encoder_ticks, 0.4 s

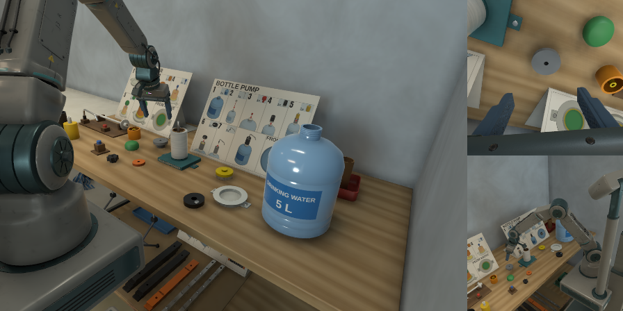R joints -40 30 -14 101 12 30 -7, 574 285 139, 31 15 -94, -44 90 0, 80. Torso joints 426. Base. Camera -71 -474 429, 76 49 -42, 56 -83 5
1590,2393,1885,3196,2185,2390,1971,80,426,0,0,2048

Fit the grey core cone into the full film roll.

1633,2467,1942,3219,2207,2284,1920,80,427,0,0,2048
